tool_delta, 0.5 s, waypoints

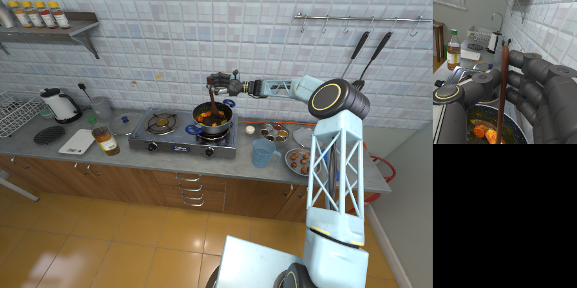R -31 472 881, -98 3 20, 20 -19 96, 1, tips 0 -15 175, 30 10 178, 0 9 177, -30 9 177. Base. Head 16 48. Camera 845, 0 74 67, 100 0 0

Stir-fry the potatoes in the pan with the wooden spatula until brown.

R510455435506501507499t500526486i500485493m500483491r500486493 B500500500
